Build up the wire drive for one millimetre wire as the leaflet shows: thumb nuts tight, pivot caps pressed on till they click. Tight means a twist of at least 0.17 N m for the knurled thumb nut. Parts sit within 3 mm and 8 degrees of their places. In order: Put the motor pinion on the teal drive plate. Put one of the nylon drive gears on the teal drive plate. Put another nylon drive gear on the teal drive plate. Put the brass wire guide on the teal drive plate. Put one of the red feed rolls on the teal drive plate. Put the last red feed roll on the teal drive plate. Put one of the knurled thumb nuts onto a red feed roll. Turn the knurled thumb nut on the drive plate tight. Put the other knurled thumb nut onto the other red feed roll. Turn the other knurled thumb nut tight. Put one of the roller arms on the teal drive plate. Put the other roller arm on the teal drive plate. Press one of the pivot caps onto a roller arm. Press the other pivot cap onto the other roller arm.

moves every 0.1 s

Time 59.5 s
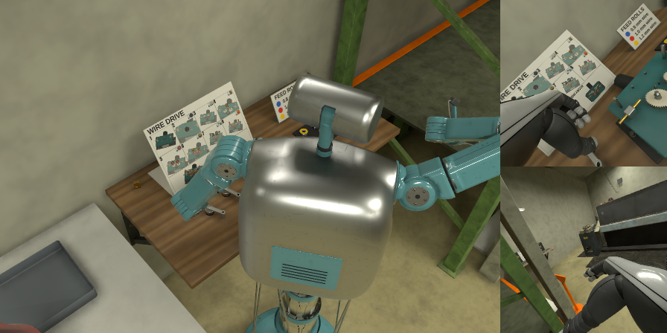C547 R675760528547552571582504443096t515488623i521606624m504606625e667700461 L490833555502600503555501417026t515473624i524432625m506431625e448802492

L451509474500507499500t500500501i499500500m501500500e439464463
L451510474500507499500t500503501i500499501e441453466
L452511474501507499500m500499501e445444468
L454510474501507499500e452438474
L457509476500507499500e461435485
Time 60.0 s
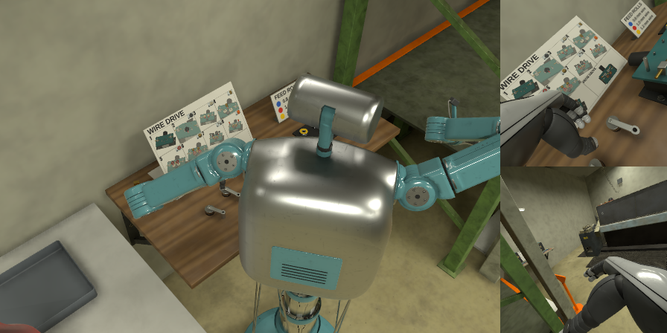C547 R675760528547552571582504443096t515488623i521606624m504606625e667700461 L466838541505600503544501410027t515474624i524432626m506432625e419777474

L460510477500507499500e474445480
L459511477500506499500e490464460
L456511475500506499500e505481438
L455510474500505499500e524501422
L456510475500505500500e537514424
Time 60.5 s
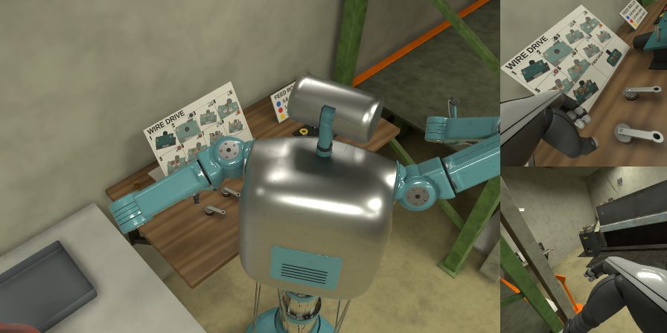C547 R675760528547552571582504443096t515488623i521606624m504606625e667700461 L444843529508600502534499406028t515475624i524432626m506432625e417760451

L456509479501505500500e538516441
L452509482501505500500e529511463
L448507492e511504487
L448504505500502500500e493498509
L452501520500501500500e484499523
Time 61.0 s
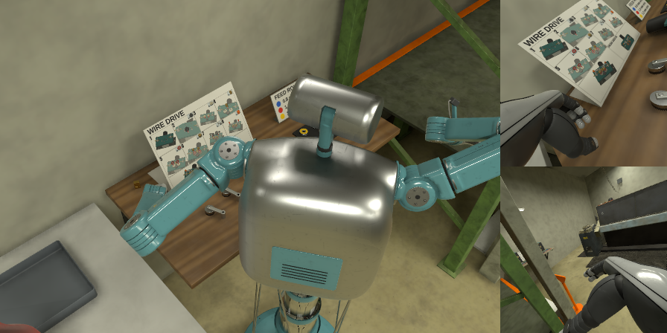C547 R675760528547552571582504443096t515488623i521606624m504606625e667700460 L418846524509600503528500404028t515475624i524432626m506432625e427764436

L457498533e485507529
L462495540e489516533
L465493542e494522535
L466493543e496522538
L466494543e492513544
